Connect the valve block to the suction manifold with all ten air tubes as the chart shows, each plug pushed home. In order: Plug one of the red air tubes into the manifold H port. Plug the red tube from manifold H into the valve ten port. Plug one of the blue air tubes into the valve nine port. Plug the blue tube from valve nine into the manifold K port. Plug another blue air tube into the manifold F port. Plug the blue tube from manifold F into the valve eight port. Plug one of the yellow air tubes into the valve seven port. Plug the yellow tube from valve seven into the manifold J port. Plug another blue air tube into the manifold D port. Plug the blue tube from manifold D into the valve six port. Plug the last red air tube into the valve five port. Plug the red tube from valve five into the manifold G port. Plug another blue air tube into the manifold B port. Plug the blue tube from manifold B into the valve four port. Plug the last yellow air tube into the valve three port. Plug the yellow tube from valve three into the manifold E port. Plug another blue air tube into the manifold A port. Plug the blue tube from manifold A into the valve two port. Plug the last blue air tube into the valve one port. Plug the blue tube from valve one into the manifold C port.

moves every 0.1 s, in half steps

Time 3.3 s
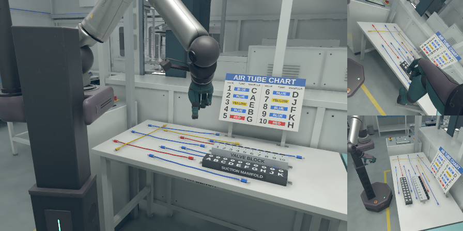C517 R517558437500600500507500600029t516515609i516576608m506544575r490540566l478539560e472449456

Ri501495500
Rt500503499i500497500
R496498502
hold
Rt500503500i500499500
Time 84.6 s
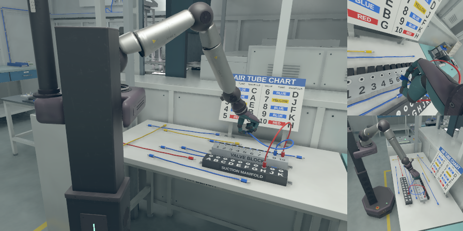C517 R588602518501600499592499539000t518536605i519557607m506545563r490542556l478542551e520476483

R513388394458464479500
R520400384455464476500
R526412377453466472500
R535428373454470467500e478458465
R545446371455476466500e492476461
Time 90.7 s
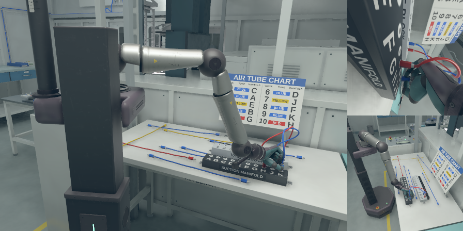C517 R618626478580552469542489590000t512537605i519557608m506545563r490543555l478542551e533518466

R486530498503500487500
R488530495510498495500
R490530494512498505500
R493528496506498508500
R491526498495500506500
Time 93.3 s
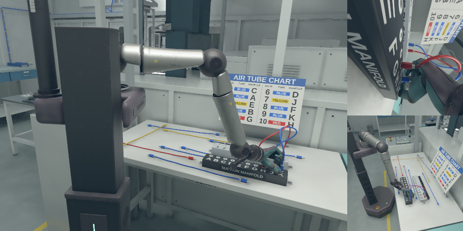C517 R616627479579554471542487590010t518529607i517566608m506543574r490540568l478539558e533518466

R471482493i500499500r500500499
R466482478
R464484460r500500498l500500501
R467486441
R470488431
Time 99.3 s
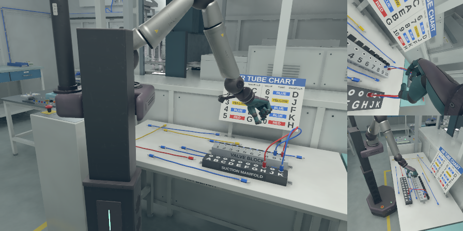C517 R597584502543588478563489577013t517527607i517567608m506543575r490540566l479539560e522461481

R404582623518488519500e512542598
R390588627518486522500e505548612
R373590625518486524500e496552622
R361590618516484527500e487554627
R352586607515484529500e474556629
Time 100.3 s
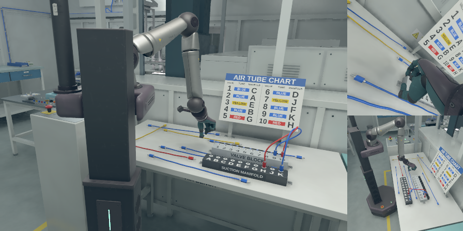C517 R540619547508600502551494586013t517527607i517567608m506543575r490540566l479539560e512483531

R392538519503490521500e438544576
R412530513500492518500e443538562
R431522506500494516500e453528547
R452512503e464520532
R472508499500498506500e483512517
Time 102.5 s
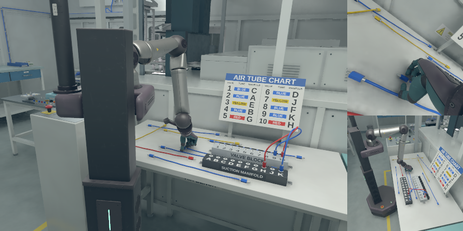C517 R518640551491599504546500589013t517526607i517567608m506543575r490540566l479539560e503505546

R500502497
Ri501495500
R500502500t501504499i501495500
R499502501i501495500
Rt500500499i500495500
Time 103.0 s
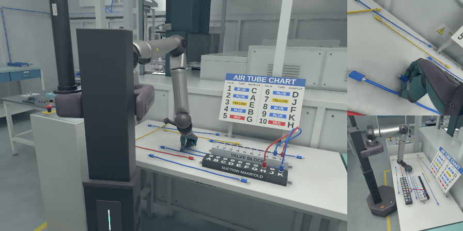C517 R518640551491600504546501589007t517529607i519560608m506543575r490540566l479539560e503505546

Rt500498500i500495500
R499500499i500495500
R499498499i501495500
R498492496t501506498i501496497m500500499
R498480496t502517493i503488491m500500497r500500497l500501498
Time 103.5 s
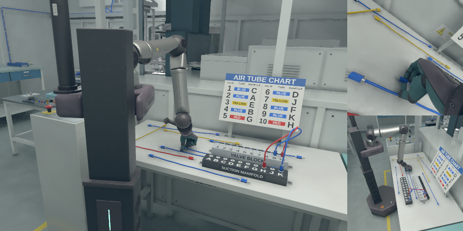C517 R518640551491599504546501589005t517528607i519554608m506543574r490540566l479539560e503505546

R500468497t503525487i504481485l501500497
R499462499t503525486i505479484m500500497r500500497l501500497
R499464499t503524485i506478483m500500497r500500497l501500497
R499476499m500500497r500500497
Ri506477482m500500497r500500497l500500498
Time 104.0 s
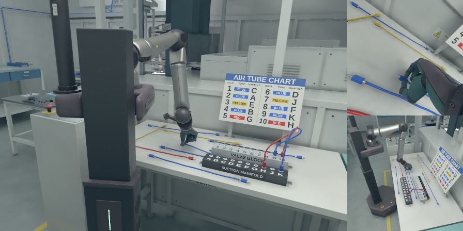C517 R517633551491600505546500589001t518533607i519555608m506543569r490540561l479539555e502499545

Rm500500497r500500497l500500498
R499498499
Rm500500497r500501498l500501498
hold
R501492496500498500500
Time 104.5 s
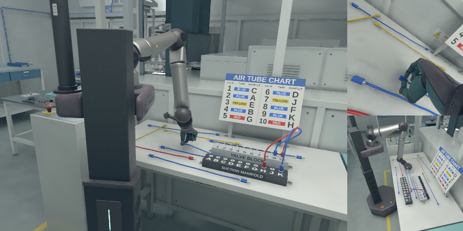C517 R517633551491600505546500589000t519534607i519555609m506543565r490540558l479540552e502498545

R505484494i506476481m500501498r500501498l500501499
R512468489500492500500
R519450482499488499500
R530424476500482497500m500501499r499502499l500501499
R538402467500478497500e506410460
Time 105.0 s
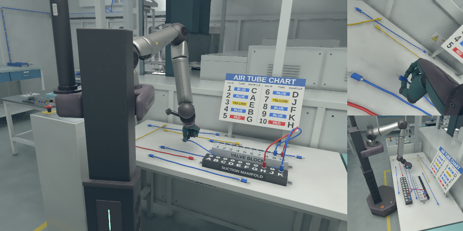C517 R520625549492600503540500591001t519534607i519555609m506544563r490542556l478541551e503490542

R547384459500472497500e504396447
R554374454499468499500e499390438
R561368450500466497500e494392431
R565368445500466497500
R566370441498466496500
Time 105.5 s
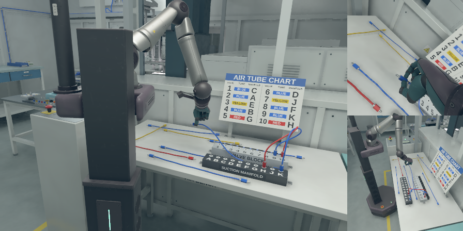C517 R532599539494600502519499598001t519534607i519555609m506545562r490543556l478542551e503468529

R570372439497464497500
R574376435498464496500
R578378433500464497500
R581382430500466497500
R584386430500466497500
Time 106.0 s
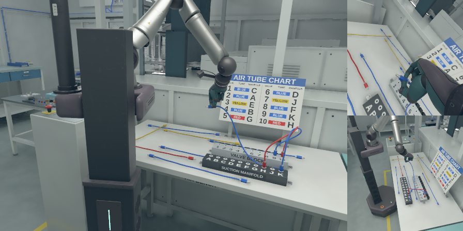C517 R549572526497600500492500600001t519534607i519555609m506545562r490543556l478542551e501456517

R583392427500466497500
R583396427500466497500
R578406430500468497500
R570418439501472499500
R555426453501478499500
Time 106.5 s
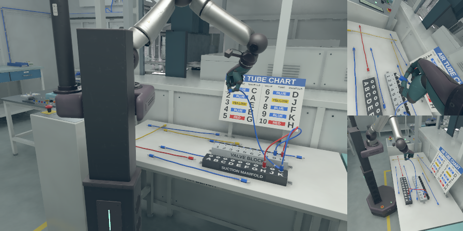C517 R566551511499600500469500595001t519534607i519555609m506545562r490543556l478542551e507455509

R540428464500484500500
R526430477500490500500
R512434487
R502434494
R500430497
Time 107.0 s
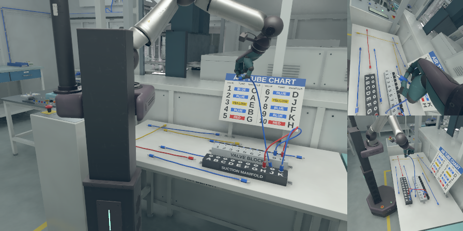C517 R572536506499600500461500592001t519534607i519555609m506545562r490543556l478542551e508454505

R497420500
R495412503
R486420509
R477438517
R466464526
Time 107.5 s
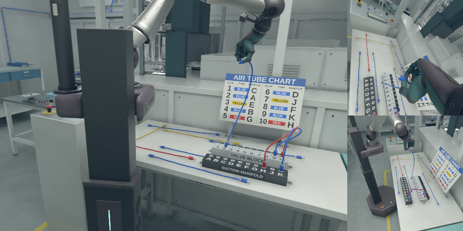C517 R572521507499600500462500592001t519534607i519555609m506545562r490543556l478542551e502449503

R457482537
R446494549t501523483i506476480
R436498558
R425498567
R415498575
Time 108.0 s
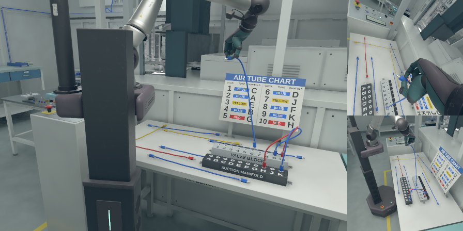C517 R562518517499600500461500592001t519534607i519555609m506545562r490543556l478542551e491443506

R407496584
R401498591
R399498593
R399498590
R407498584
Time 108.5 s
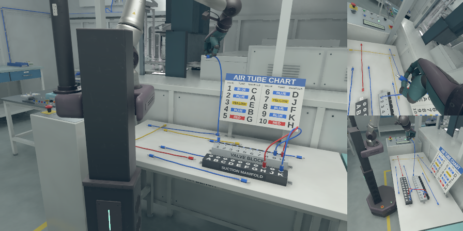C517 R540518538499600500461500592001t519534607i519555609m506545562r490543556l478542551e472435504

R414498576
R429502565501500499500
R440508553
R456528541
R469550529503500497500
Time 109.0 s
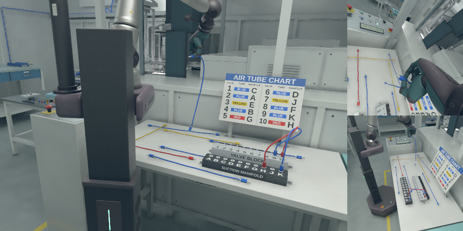C517 R524519552500600500462500592001t519534607i519555609m506545562r490543556l478542551e463432500

R491580510504500493500e514506520
R509602492505500488500
R532618470508500485500
R551624454507500483500
R566620441510500477500
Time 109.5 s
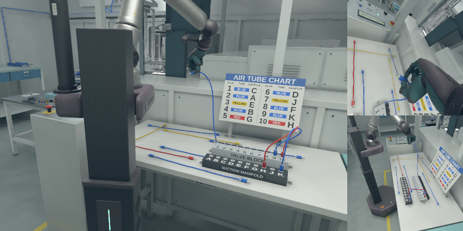C517 R527541550508600504461500592001t519534607i519555609m506545562r490543556l478542551e470436508

R575614433510500474500
R582606426512500471500
R589600421512500468500
R593594416515500465500
R595590413515500465500
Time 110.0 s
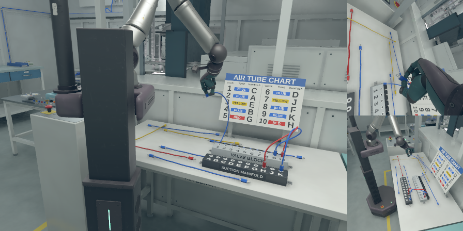C517 R544562537526596511461500592001t519534607i519555609m506545562r490543556l478542551e490447515

R597588412516500464500
R597586412515500462500
R595586411516500461500
R594586412516500461500
R591590412516500461500
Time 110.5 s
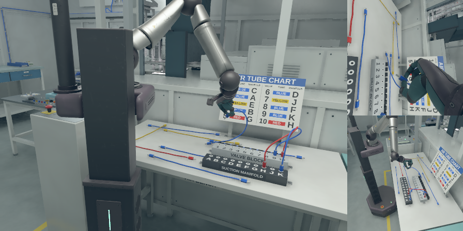C517 R568583517552582522461499592001t519534607i519555609m506545562r490543556l478542551e516465509

R587594417516500461500
R580602421515500462500t501522484i506476479
R571608429515500465500
R559608440511500470500
R544604453510500474500
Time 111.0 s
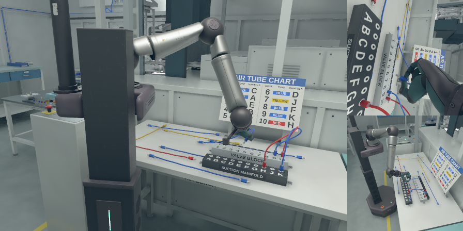C517 R586604501571563530461500592001t519534607i519555609m506545562r490543556l478542551e536493495

R529590467507500480500
R517574481
R509552490504500493500
R502532494
R500516497
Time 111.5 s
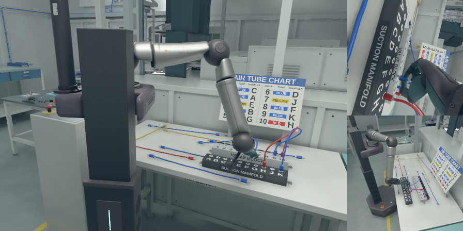C517 R591619497577555533461500592001t519534607i519555609m506545562r490543556l478542551e540510487

hold
hold
hold
hold
R494506500
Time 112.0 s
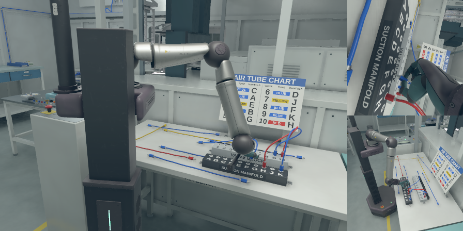C517 R591620497577555533461500592001t519534607i519555609m506545562r490543556l478542551e540511487

R493512502499500499500
R493518502
R494516500
R496512499
R494510498
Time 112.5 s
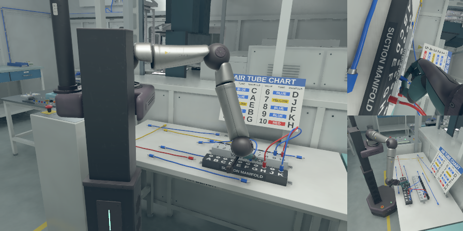C517 R591623497578554532461500592001t518534607i519555609m506545562r490543556l478542551e540513487

R491510495499500501500
R490510494
R485508492496500507500
R484506491495500512500
R482504490493500517500
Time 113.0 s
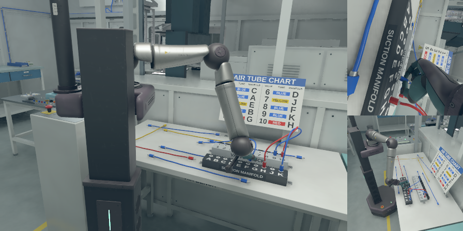C517 R589624496576557532461500592001t516534607i519556609m506545562r490543556l478542551e540513488

R485498492493500517500
R482500490493500517500
R482500490493500517500
R480502490493500517500
R478504489493500517500
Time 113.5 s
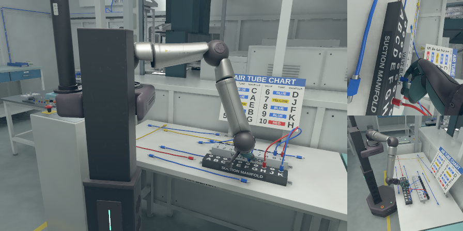C517 R588623496569566529461500592001t515534607i518556610m506545562r490543556l478542551e539510490

R482506490496500507500
R488508489501500496500
hold
hold
hold
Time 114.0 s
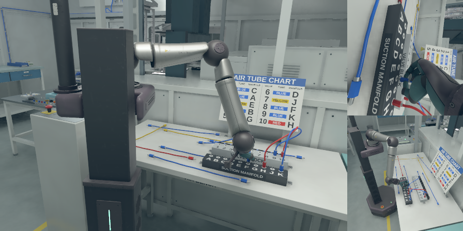C517 R587624496569566530461500592001t513535607i518556610m506545562r490543556l478542551e539510490

hold
R492508491501502499500
R492512491510502495500
R492514491519500490500
R492512491525498487500
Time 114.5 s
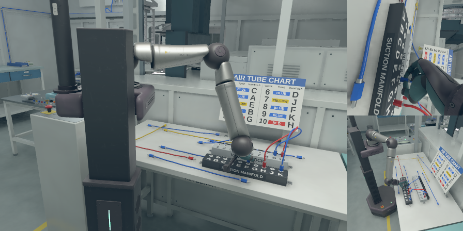C517 R587625495571561534461495592001t513535607i518556610m506545562r490543556l478542551e540513487

R493512493523498489500t508522484
R494512495517500496500
R496514496
R496516499501500499500
R493516499500500494500
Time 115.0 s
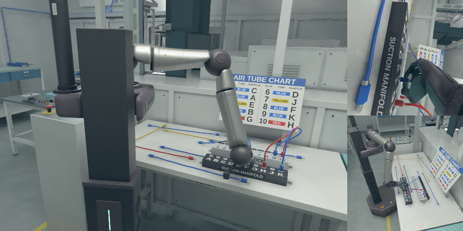C517 R587625495574554540460488591001t513535607i518556610m506545562r490543556l478542551e541518481

R491518498501500490500
R491518498508500491500
R493516496512500495500
R496514496514500505500
R498512496509500514500
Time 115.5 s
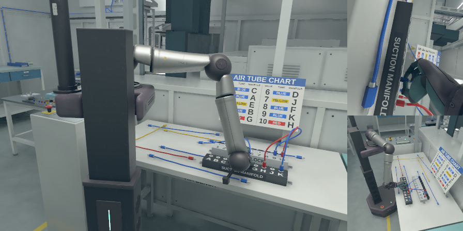C517 R586626495576549543459483590001t513535607i518556610m506545562r490543556l478542551e541522478

R499514499502500515500
R497516500495500506500
R496516502490500499500
hold
R494516500
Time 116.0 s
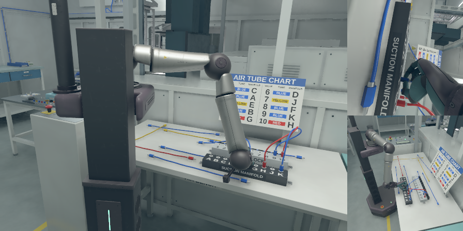C517 R586626495575552542460485590001t513535607i518556610m506545562r490543556l478542551e541522479

hold
hold
R497502500500500500500
R496504499499500501500
R496502499
R496498499
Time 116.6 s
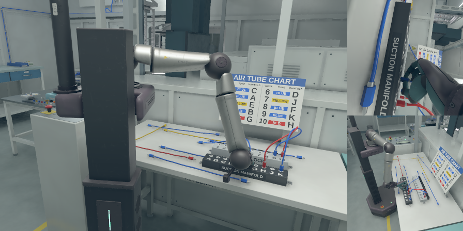C517 R586626495574552542460485590001t513535607i518556610m506545562r490543556l478542551e541521480

hold
hold
R496498499
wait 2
Rt504512493i503486491
R496500499t499500500i500499500
Rt500498500i500502500
R499502499t500496500i500504500
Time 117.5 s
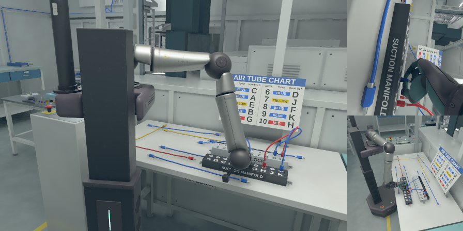C517 R586626494574552542460485590003t513533607i518557610m506545562r490543556l478542551e541521480

Rt501491499i499512498m500499503r500499502l500499501
R497500500t502491499i499512498m500499506r500497503l501497503
R491494498t503496499i499507498r500498506l500499504
R484490494m500500506r500499504l500499503
R474480493500500503500t502502500i500499500m500500506r500500503l501499505
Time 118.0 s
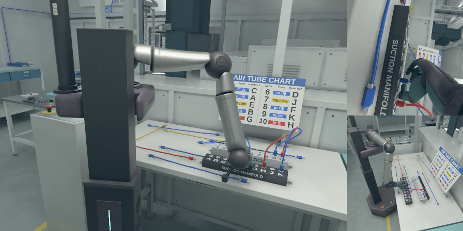C517 R585625494574553542460485590016t516525606i517569608m506544570r490540561l478540555e541520480

R461470495500502506500r500500502
R447456512498504511500m500500503r500500502l501500504
R433450534495508517500r500500502l500500502
R425450570493516529500r500500502
R420456600491528537500r500500502
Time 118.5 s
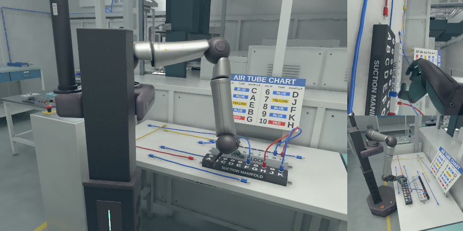C517 R572617500569563535468483593014t517526606i517568608m506544574r490540565l479539559e540508486

R418468623487538548500
R419478634486544555500r500500501
R421488638488546559500
R425494639491546561500
R429502640493546563500e445434566
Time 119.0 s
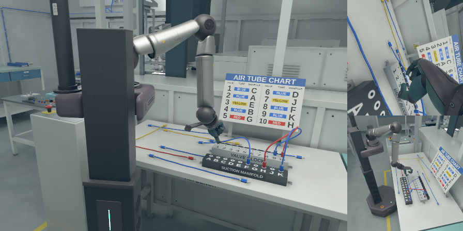C517 R555615528545589510507486599014t517526606i517568608m506544574r490540566l479539559e529486508

R435508643494546564500e453452550
R444518645498546562500e472476531
R454528643501542562500e491506519
R470538634505536555500e513536506
R486546618506530545500e527558497
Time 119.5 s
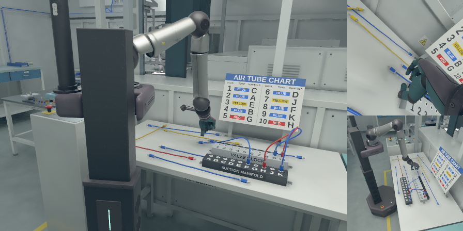C517 R543621559502600501541498591014t517526606i517568608m506544574r490540566l479539559e524483515

R498544587505520531500e528560493
R505534555504512517500e524552491
R506518524e512530495
R503506508501502501500e506516500
R500500500
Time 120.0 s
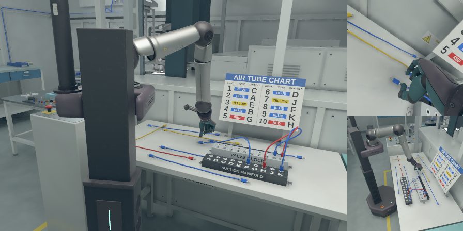C517 R544627569492600503547501588014t517526606i517568608m506544574r490540566l479539559e528492514

hold
hold
R496512499498502496500
R493528502497506492500
R490546505495508488500
R492556503493510486500
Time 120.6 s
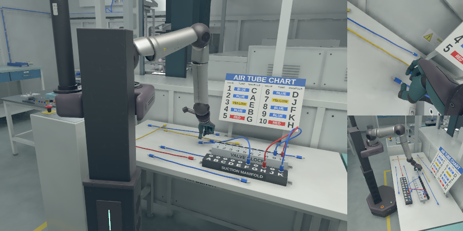C517 R543631569495600502550501587014t517526606i517568608m506544574r490540566l479539559e524494521

R493552502
R496542499498504493500
R499526499
R499516499
R499508499
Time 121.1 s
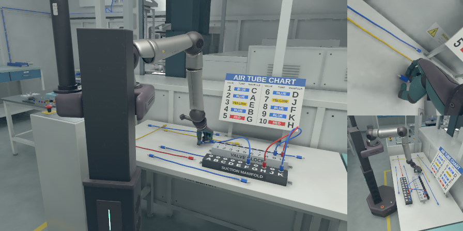C517 R543639569500600500553500585014t517526606i517568608m506544574r490540566l479539559e520502530

hold
hold
hold
Rt500505500i500495500
R500498497
Ri500495500
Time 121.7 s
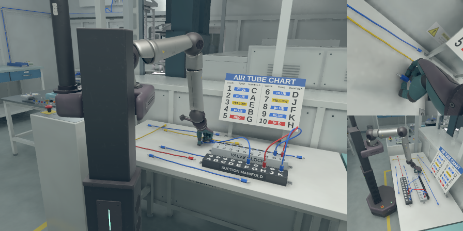C517 R543640569500600500553500585008t517530606i518564608m506544574r490540566l479539559e520502530

R499498499i500495500
Rt500501500i500495500
R494498500t500501500i500495500
R497498500t500503500i501495500
R499498499t500499500i500499500
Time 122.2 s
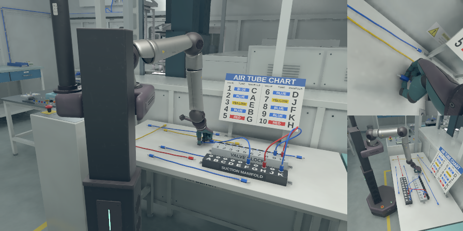C517 R542640569500600500553500585003t517532607i518558609m506544574r490540566l479539559e520502530

R500494497t501508496i502492495m500500499r500500499l500500499
R500490497t502518490i503484489m500500497r500500497l501500497
R500478497t504524485i505479484
R499466499i504480486m500500497r500500497l501501497
R499462499t504523487i504479486m500500497r500500497l501501497
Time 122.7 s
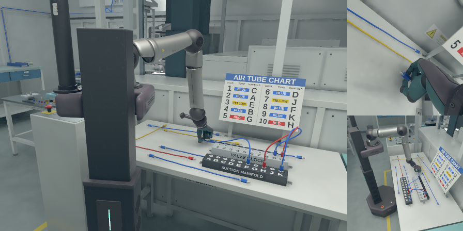C517 R543636569500600500553500585000t519539603i520550604m507544568r490540562l479539556e520499529

R497464497i504483489m500500497
R499476499t502520487i504483488m500500497r500500497l500500498
Rt502517489i504485490r500501497l500500498
Rt501515491i503486491m500500497l500500498
Rm500500497r500501498l500501498
